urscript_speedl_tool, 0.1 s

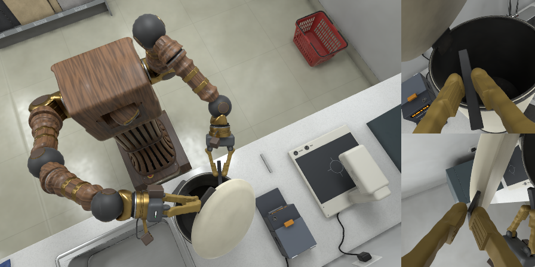R -9 700 36, 95 32 3, -28 81 52, 5. L 71 853 145, 2 48 -88, -100 1 -2, 10. Camera 2177, 1 95 31, 100 -1 0

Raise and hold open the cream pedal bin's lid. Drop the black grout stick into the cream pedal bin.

speedl(in_tool([0.000, 0.000, 0.000, 0.00, 0.00, 0.00]), a=5) # right
rq_move(255) # right
speedl(in_tool([0.045, 0.113, 0.185, 0.00, 0.00, 0.00]), a=5) # left
rq_move(255) # left
